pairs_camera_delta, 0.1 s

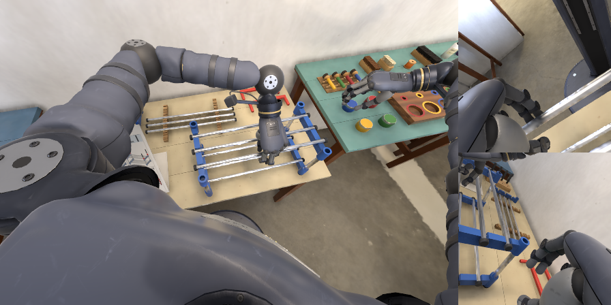R 410 -163 552, -33 33 88, -89 -42 -17, 36, tips 15 21 124, 24 72 126, 6 72 125, -10 40 66, -21 39 60. L 106 4 537, 0 45 89, -21 -87 44, 22, tips 16 -28 125, 24 -65 126, 6 -65 125, -10 -40 66, -21 -39 59. Base. Head 25 63. Camera 683, 0 -45 -89

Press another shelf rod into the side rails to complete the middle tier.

R: position x=+0 y=+0 z=+0 grip=-1 thumb thumb_x=+0 thumb_y=+0 thumb_z=+0 index index_x=+0 index_y=+0 index_z=+0 middle middle_x=-1 middle_y=+0 middle_z=+0 ring ring_x=+0 ring_y=+0 ring_z=+0 little little_x=+1 little_y=+0 little_z=-1 | L: position x=+0 y=-7 z=-16 thumb thumb_x=+0 thumb_y=+0 thumb_z=+0 index index_x=+1 index_y=+0 index_z=+0 middle middle_x=+0 middle_y=+1 middle_z=+0 ring ring_x=+0 ring_y=+0 ring_z=+0 little little_x=+0 little_y=+0 little_z=+0 | base forward=+0 left=+0 turn_left=+0.0
